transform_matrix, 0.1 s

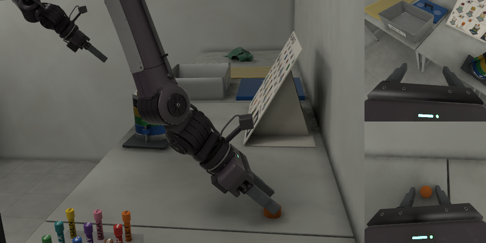R 380 -640 33, 63 -35 -69, -50 -87 -1, 52. L 375 255 212, 70 -12 -70, -17 -99 0, 95. Base. Camera -126 -1232 438, 46 84 -30, 87 -49 -5
right matrix: 0.600 -0.498 0.626 0.380 -0.350 -0.867 -0.354 -0.640 0.719 -0.007 -0.695 0.033; gripper: 0.052
left matrix: 0.694 -0.170 0.700 0.375 -0.120 -0.985 -0.120 0.255 0.710 0.000 -0.704 0.212; gripper: 0.095
base: 0.000 0.000 0.000

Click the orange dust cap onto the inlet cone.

right matrix: 0.599 -0.501 0.625 0.383 -0.347 -0.866 -0.361 -0.642 0.721 -0.001 -0.692 0.022
left matrix: 0.694 -0.170 0.700 0.375 -0.119 -0.985 -0.121 0.255 0.710 0.000 -0.704 0.212
